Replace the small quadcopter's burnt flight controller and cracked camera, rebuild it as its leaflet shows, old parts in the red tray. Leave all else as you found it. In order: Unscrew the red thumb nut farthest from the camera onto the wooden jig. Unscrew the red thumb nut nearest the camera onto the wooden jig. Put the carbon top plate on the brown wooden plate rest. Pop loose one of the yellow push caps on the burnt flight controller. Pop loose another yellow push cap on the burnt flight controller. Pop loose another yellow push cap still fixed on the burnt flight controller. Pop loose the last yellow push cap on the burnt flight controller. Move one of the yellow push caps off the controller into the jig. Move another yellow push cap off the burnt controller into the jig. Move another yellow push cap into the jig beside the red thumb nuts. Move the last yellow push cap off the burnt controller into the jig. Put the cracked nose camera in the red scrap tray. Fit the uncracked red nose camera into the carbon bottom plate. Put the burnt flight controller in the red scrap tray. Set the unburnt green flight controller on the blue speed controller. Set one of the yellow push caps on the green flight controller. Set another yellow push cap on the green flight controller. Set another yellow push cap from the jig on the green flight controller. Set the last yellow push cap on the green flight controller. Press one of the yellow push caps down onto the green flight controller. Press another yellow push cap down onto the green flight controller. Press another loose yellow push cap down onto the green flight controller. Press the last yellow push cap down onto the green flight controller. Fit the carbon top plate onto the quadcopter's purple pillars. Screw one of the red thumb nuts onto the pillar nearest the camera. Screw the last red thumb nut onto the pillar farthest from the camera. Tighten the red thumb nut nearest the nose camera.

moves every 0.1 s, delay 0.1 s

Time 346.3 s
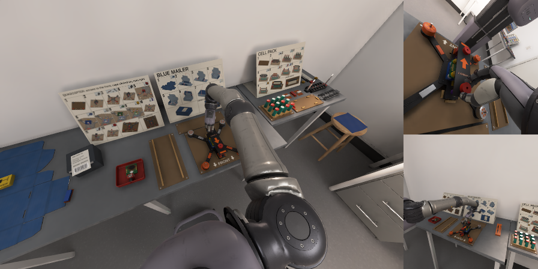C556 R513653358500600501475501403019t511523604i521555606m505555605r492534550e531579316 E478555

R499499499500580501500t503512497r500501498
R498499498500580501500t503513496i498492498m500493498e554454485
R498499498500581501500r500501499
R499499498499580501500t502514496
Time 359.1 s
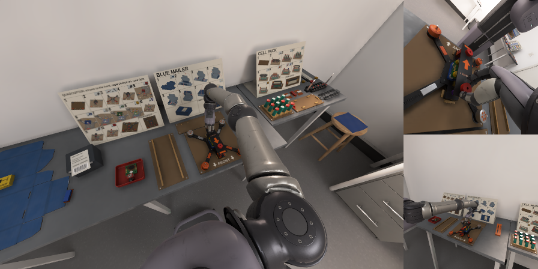C556 R513653358500600500492500400017t513524604i520554606m506555605r492536547e532585316 E478555

hold
R498499499500508500500
R498499499500516500500
R498499499500522500500
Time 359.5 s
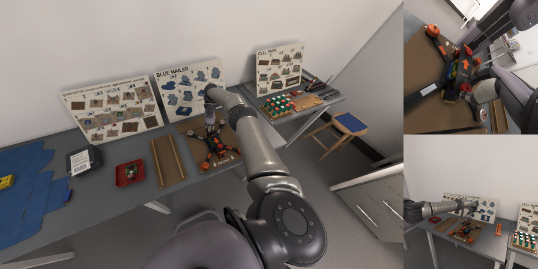C556 R513653358500600500488500401017t514524604i520554606m505555605r492536547e533585316 E478555

R498498498501523500500
R498498498500518500500
hold
R498498499
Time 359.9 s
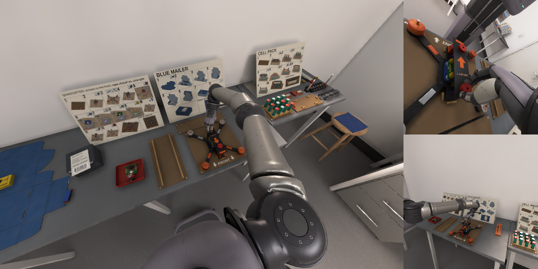C556 R512653358500600500467500406017t513524604i520553605m505555605r492536547e538584316 E478555

hold
hold
hold
R499499499
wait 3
Rt503516495i498492497m500493497
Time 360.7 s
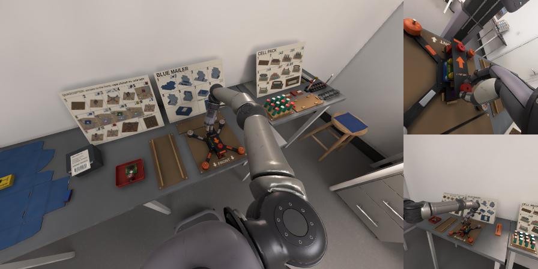C556 R513653358500600499464499407018t513524604i520554605m505555605r492536547e539584316 E478555

Rt501507498i499497499m500497499
Rt500499500i500501500m500501500
Rt500498500i500502500m500502500
Rt501497500i500503500m500503500
Rt501497500i500504500m500504500
Rt500495500i500507500m500505500r500499503
Rr500498505
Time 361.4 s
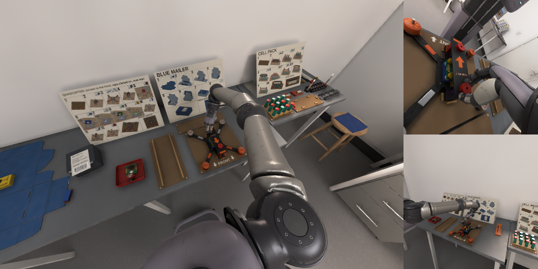C556 R513653358500600499464499407025t513520604i520557606m505559605r492536547e539584316 E478555

Ri500503500r500498506
Rr500499505
hold
Rr500500502
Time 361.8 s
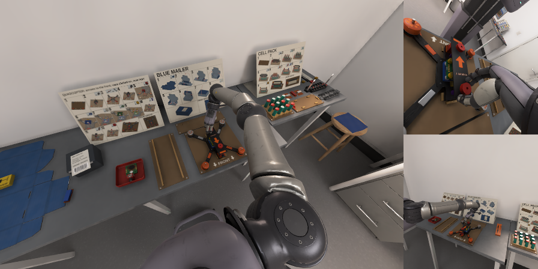C556 R513653358500600499464499407033t513516604i520562606m505562605r492534553e539584316 E478555

hold
Rr500500501
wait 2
R499489498t500499500i500501500m500502500
R499481498501498500500t500498500i500502500m500503500
R500479495501486500500m500502500
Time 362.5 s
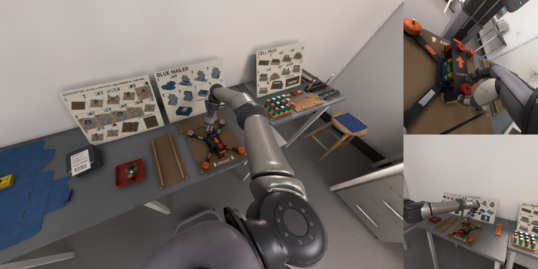C556 R513652358500600499464499407034t513516604i520563606m505563605r492534555e539583316 E478555

R502484492501472500500
R503490488500456500500
R504494486500444500500
R505497483500435499500
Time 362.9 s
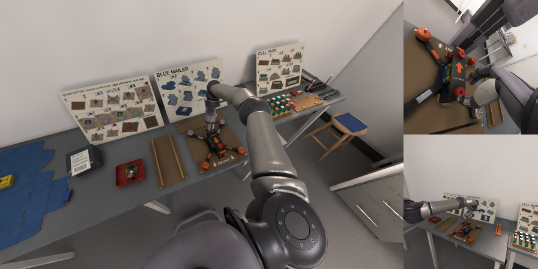C556 R513647357499600501487501401037t513515604i520564606m506565605r492534555e540579316 E478555

R507498482500431499500
R507498482499429499500
R507499482499428499500
R507499482499428500500
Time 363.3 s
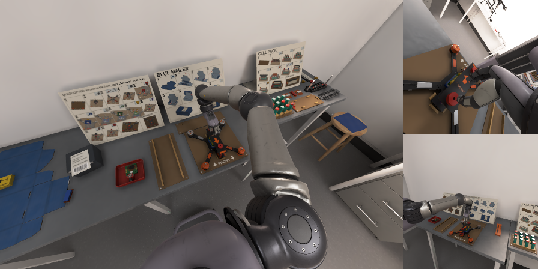C556 R515647352500600501555501416037t513515604i520564606m506565605r492534555e539572316 E478555

R507499481500427500500
R506498481499427500500
R506499480500427500500
R506499480499428499500
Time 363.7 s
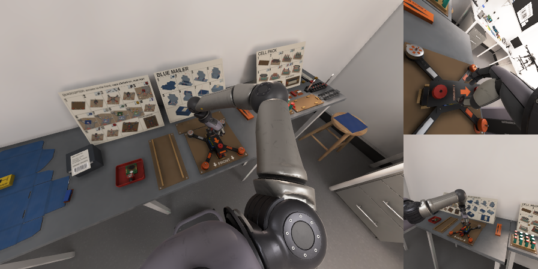C556 R518647347500600501598500479037t513515604i520564606m506565605r492534555e545563314 E478555

R505499480500428500500
R505499480499428500500
R505499480499427500500
R505499480500427500500
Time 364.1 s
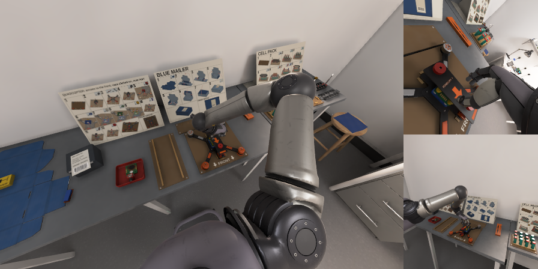C556 R520647342500600500584500554037t513515604i520564606m506565605r492534555e555555310 E478555

R504499480500428500500
R503499480500430500500e559500462
R503500481500434500500
R503504484500443500500
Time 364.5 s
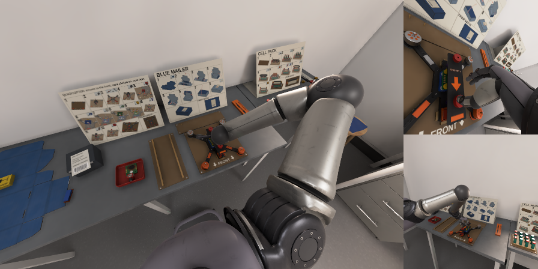C556 R522647336500600500523500597037t513515604i520564606m506565605r492534555e572552301 E478555

R502508487500455500500i500499500m500499500
R501514491500471500500
R500517495500484500500t500505500i500495500m500496500
R500514498i500494500m500495500
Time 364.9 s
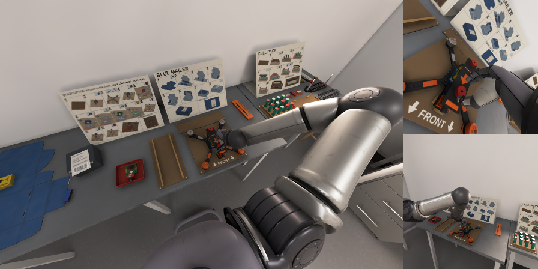C556 R523649332500600500470500595037t513514604i520564606m505564605r492534555e582553293 E478555

Rt500505500i500494500m500495500
Rt500504500i500494500m500495500
Rt500504500i500494500m500495500
R499500500t499504500i500494500m500495500
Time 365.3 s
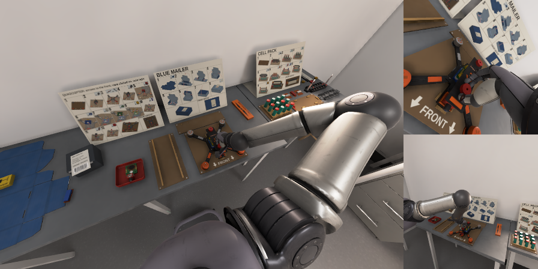C556 R523652331500600500464500593025t513520605i520557606m505558605r492534555e583555293 E478555

Rt499504500i500493500m500495500
Rt500503499i499497499m500498499
Rt501510497i499495498m500496498r500500498
Rt502517494i498493496m499493496
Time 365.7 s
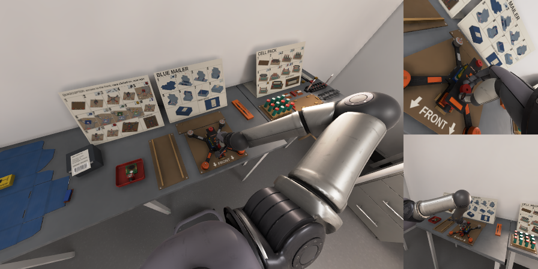C556 R523652332500600500464500593019t513522605i520552606m506555606r492534555e583556293 E478555

Rt502518494i498491496m499491496r500500497
Rt502518495i498490497
Rm500491497r500500498
Rr500500498
Rr500500498
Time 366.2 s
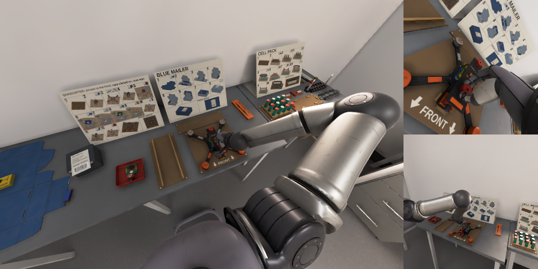C556 R523652332500600500464500593017t513523604i520552605m505554605r492534551e583556294 E478555

hold
Rr500500498
hold
hold
Rt501518494r500501499
R499500500
hold
Rr500501499
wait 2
R499500500500513500500e500509503
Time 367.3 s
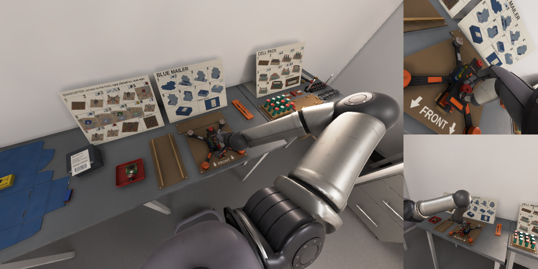C556 R523652332500600500464500593017t513523604i520551605m505554605r492535547e583556294 E478555

R499500500500528500500
R499500500500549500500
R500500500500564500500
R500500500501574500500
